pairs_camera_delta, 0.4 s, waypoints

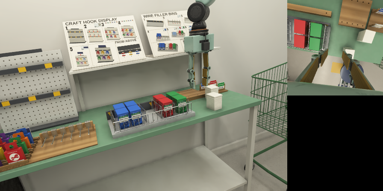R 291 -68 914, 11 94 32, 93 -21 30, 66. Base. Camera 425, -12 -94 -32

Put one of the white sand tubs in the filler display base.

position x=+83 y=+3 z=+17 rotation rx=-0.4 ry=-0.8 rz=-1.2 | base forward=+0 left=+0 turn_left=+0.0
